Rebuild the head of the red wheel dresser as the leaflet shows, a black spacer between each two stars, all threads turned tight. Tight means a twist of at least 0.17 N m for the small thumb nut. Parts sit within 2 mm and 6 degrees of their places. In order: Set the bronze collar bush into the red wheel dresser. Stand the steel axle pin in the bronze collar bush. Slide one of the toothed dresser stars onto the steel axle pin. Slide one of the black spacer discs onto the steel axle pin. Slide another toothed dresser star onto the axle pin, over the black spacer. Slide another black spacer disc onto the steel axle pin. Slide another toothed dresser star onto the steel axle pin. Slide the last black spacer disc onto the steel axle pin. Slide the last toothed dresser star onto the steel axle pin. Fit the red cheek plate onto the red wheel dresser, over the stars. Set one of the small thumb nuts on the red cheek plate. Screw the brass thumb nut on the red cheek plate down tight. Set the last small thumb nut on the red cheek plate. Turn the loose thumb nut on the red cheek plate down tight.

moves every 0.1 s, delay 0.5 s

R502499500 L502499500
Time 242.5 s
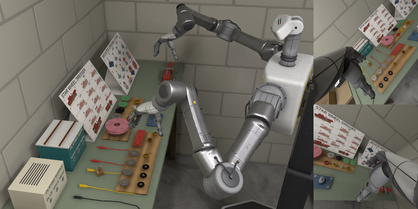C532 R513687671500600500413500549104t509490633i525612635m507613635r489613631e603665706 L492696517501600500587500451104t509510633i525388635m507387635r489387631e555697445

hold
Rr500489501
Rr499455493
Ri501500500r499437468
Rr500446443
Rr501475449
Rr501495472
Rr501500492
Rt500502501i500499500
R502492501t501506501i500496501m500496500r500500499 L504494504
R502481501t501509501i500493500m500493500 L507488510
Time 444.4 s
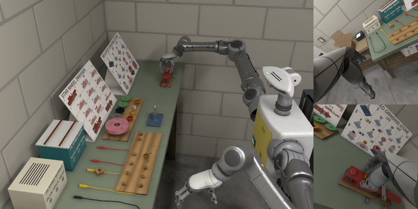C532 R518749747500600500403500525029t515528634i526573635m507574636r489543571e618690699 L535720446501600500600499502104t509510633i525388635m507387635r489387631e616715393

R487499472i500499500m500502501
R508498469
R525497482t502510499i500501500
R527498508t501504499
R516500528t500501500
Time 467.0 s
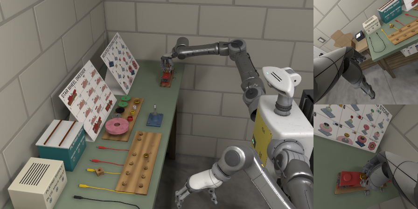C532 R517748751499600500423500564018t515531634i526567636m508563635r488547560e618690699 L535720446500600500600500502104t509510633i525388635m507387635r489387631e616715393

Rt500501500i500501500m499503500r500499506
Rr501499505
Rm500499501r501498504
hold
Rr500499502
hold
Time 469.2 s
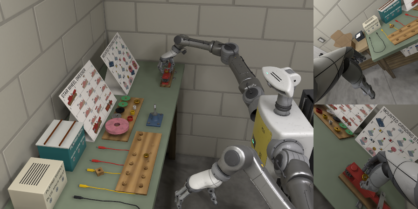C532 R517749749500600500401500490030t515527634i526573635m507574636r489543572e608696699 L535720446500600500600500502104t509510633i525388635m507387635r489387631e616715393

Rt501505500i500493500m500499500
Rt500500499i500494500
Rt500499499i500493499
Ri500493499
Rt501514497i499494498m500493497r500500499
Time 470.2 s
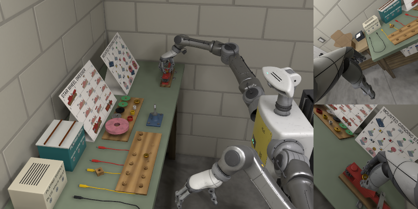C532 R517749749500600500401500490018t515530634i526560636m507568636r489543572e608696699 L535720446500600500600500502104t509510633i525388635m507387635r489387631e616715393

R501498500501519501500t504537483i497485493m499480491r500500497
R501498502501520500500t504536483i497488494m498480490r500501497
R501498502500520500500t503534484m497478489r500501497
R501498504501520501500t503533484i499495498m498477488r500501497
R502499505501520501500t502530486i499492497m498476488r500501497
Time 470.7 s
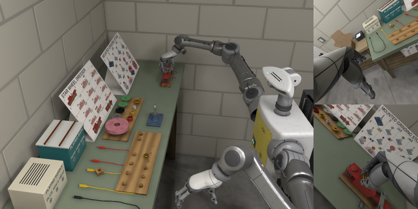C532 R517749749500600499400500497012t516534634i525558634m507567635r489543567e609695699 L535720446500600500600500502104t509510633i525388635m507387635r489387631e616715393

R503499506501520500500t502530486
R503499505500520500500t502531486i498491496m493476489r500501499
R504499505501521500500t503532485m493476488r500502499
R506499506501521500500t502530486i496490495m494476488
R508499506501520500500t504531484m496479490
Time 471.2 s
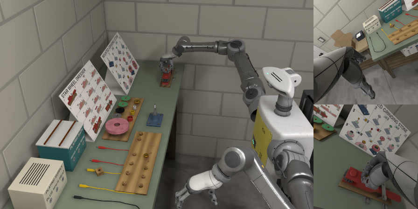C532 R516749748500600499405500532002t517540632i523550631m511566635r489545562e616691699 L535721446501600501600499502104t509510633i525388635m507387635r489387631e617715393

R509499506501513499500t503528485i495486494
Rt503527485i498482492
R511500504500503499500t503528485
Rt503528485
Rt503527485m505477488
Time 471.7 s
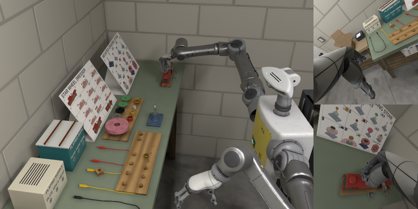C532 R514749747499600499422499563000t518547631i524554634m508564635r489547560e618690699 L534721446501600500600499502104t509510633i525388635m507387635r489387631e617715393

R503499500500500500500t503527485
Rt503527485
R504499501t503527485i496481491m502476488
Rt503527485
R501498499500500500500t503527485
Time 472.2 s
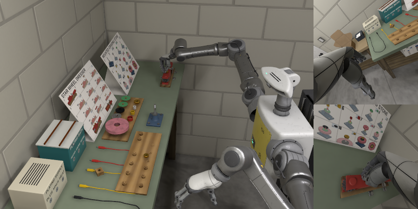C532 R514748748498600499427499569000t518548631i524556635m500567637r489547560e618691699 L534721446501600500600499502104t509510633i525388635m507387635r489387631e617715393

Rt502525486m503477488
Rt502524487
Rt505523486i493482492
Rm500480489
Rt505522486
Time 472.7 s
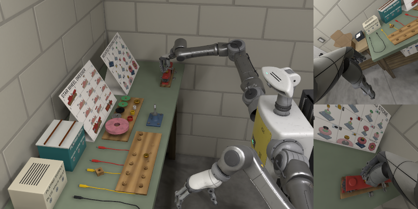C532 R514748748498600499427499568000t519551630i527555635m502564636r489547560e618691699 L534721446501600500600499502104t509510633i525388635m507387635r489387631e616715394

hold
Rt505520486i497481492
Rt502508493i499491496m500489494r500498503
Rt498487500i504510502m501503498r500497507
Rt495474503i509518502m501512500r500499508
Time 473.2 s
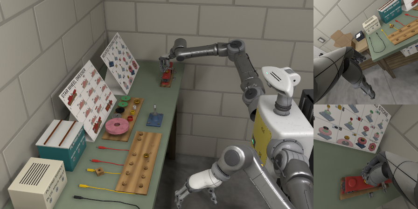C532 R513748748497600499426499568000t519552630i525558636m506561636r489547560e617691699 L534720447501600500600499502104t509510633i525388635m507387635r489387631e616715394

Rt495474504m500513500r500499506
Rt497483503i501511500m500511500r500499505
Rt499495501i500503499m500504500
Rt500500501i500500499
Ri500499499m500498500
Rt500502501
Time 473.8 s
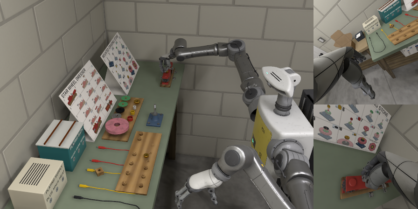C532 R514748748498600499426499568018t516535631i526570638m507568635r489545567e617691699 L535720446500600500600500502104t509510633i525388635m507387635r489387631e616715393

Ri499499499
hold
hold
Rt500501500
Ri500499499
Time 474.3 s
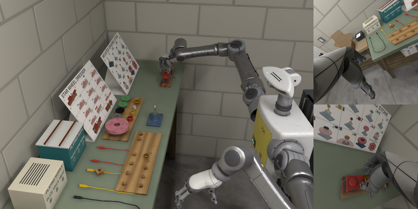C532 R514748748498600499427499568034t514525633i527576637m507574635r489543571e617691699 L535720446500600500600500502104t509510633i525388635m507387635r489387631e616715393

R502499500501501499500
R502498500501502498500
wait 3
R507489502t500499500i500501500m500502500
R510479501
R504472486m500501500
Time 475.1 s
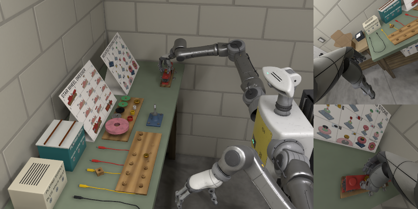C532 R514748748499600500428500569031t515527634i526574635m507574635r489543571e617691699 L535720446500600500600500502104t509510633i525388635m507387635r489387631e616715393

R494472468
R487481455500499500500
R483491449500498499500
R482497447500497499500
R482498446499497500500
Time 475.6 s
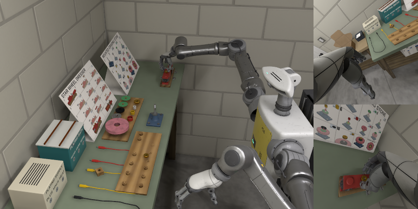C532 R516744749500600500428500569032t515527634i526574635m507575635r489543571e618690699 L535720446500600500600500502104t509510633i525388635m507387635r489387631e616715393

R482499446499498500500
R482499446499498500500
R482500447499497500500
R482499447
R483499446500498500500e471509497
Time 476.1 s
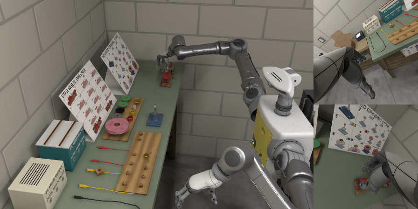C532 R509736726500600501426499567033t515526634i526575635m507575635r489543571e618689698 L535721446501600500600499502104t509510633i525388635m507387635r489387631e616715393

R485499445500497499500
R486499445
R487499445499498500500
R489499446499497500500
R490499445500497500500
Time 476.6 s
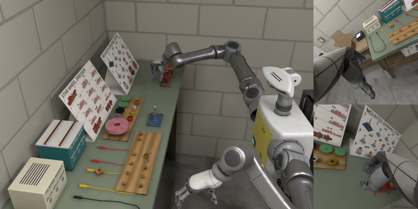C532 R500736697499600500424499565033t515526634i526575635m507575635r489543571e608693698 L535720446500600500600500502104t509510633i525388635m507387635r489387631e616715393

R491500445500497500500
R492499444e462506483
R494499444499498499500e462505481
R495499444500497499500e462506479
R496499444500497500500e462505476
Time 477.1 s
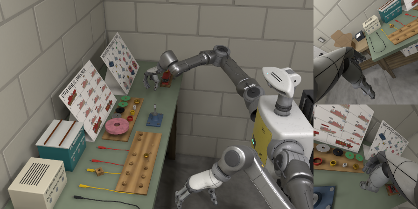C532 R492736668500600500421500561033t515526634i526575635m507575635r489543571e591698695 L535720446500600500600500502104t509510633i525388635m507387635r489387631e616715394

R497499445e463503473
R499500445500498500500
R500500444500497500500e467497470
R501499444e470485467
R502498444499498500500e473479465
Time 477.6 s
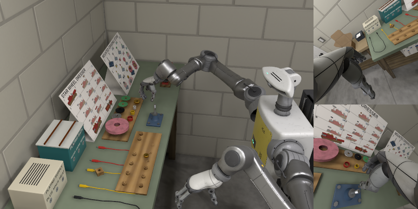C532 R488736637500600500418500558033t515526634i526575635m507575635r489543571e572702685 L535720446500600500600500502104t509510633i525388635m507387635r489387631e616715393

R502498445499498500500e475477462
R502499445499498500500e477477460
R502499445499497500500e480476459
R502500446500497500500e480482456
R502504447500497500500
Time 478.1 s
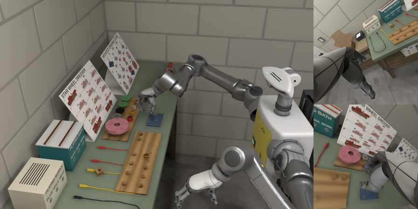C532 R487736607500600501416499555033t515526634i526575635m507575635r489543571e554700670 L535721446500600500600499502104t509510633i525388635m507387635r489387631e616715393

R502511450499498500500
R502523462
R502533475
R501531488
R502524496
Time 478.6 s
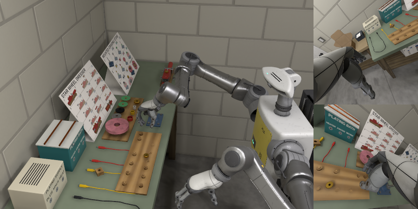C532 R488736577500600501414500551033t515526634i526575635m507575635r489543571e542687648 L535721446500600500600499502104t509510633i525388635m507387635r489387631e616715393

R502513500
R502504501500499500500
Re500498499
hold
hold
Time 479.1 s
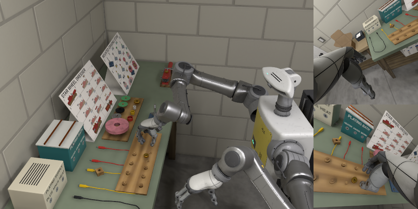C532 R489749558500600500413500550033t515526634i526575635m507575635r489543571e534695632 L535721446500600500600500502104t509510633i525388635m507387635r489387631e616715394

hold
hold
R500500502
R499500503
hold
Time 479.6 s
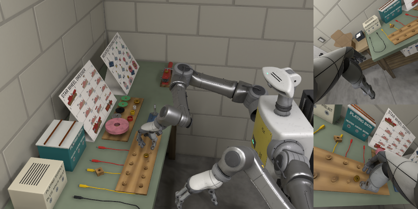C532 R489752558500600500413500549033t515526634i526575635m507575635r489543571e534696632 L535721446500600501600500502104t509510633i525388635m507387635r489387631e616715393

R501499502
hold
hold
R500507498
R500515496
R500520496499500501500
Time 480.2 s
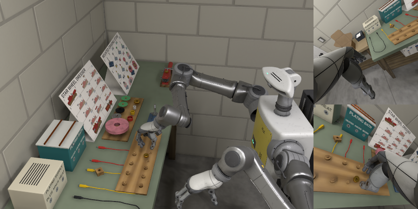C532 R488752559500600500413500549033t515526634i526575635m507575635r489543571e534696633 L535721446500600501600500502104t509510633i525388635m507387635r489387631e616715393

R500520498
R501518499
R501512500
R501506501
hold
hold
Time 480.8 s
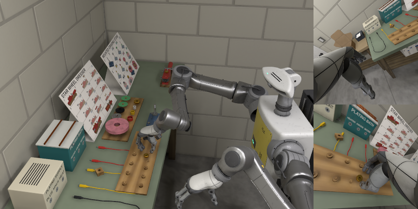C532 R488758557500600500413500549033t515526634i526575635m507575635r489543571e533700631 L535721446500600501600500502104t509510633i525388635m507387635r489387631e616715393

R501499501i500499500m500499500
Rt501503500i500496500m500495500
hold
Ri500496500m500495500
Rt500503500i500496500m500495500
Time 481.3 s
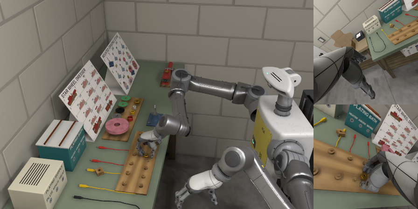C532 R488764557500600499413500549032t515526634i526575635m507575635r489543571e532704631 L535721446500600501600500502104t509510633i525388635m507387635r489387631e616715393

Ri500496500m500495500
Ri500496500m500495500
Rt500503500i500496500m500495500
Rt500499500i500496500m500501500
Rt500501500i499500500m500499499
Rt500505499i499499499m500497498r500500499
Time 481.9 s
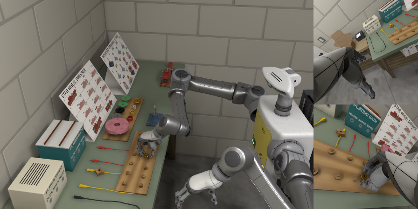C532 R488764557500600499413500549022t515530634i526569635m507568635r489543571e532704631 L535721446500600501600500502104t509510633i525388635m507387635r489387631e616715393

Rt501509498i499498499m500495498r500500497
Rt500505499i500499499m500497499
Rt500505499i500498499r500500497
Rt500506499i500497499m499497499r500500497
Rt500507499r500500497
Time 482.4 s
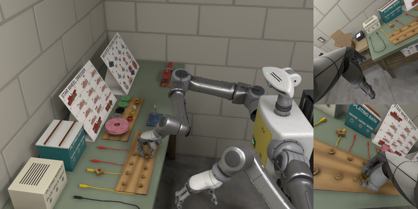C532 R488764557500600499413500549020t515530634i526566635m507566635r489543571e532704631 L535721446500600501600500502104t509510633i525388635m507387635r489387631e616715393

Rt500507499m500496499r500500497
R501497501t500507498i499495499m500496499r500501497
R501489502t500508498r500501497e501491499
R501479504t500508498m500495499r500501497
R503469510t500509498i499495499r500501498
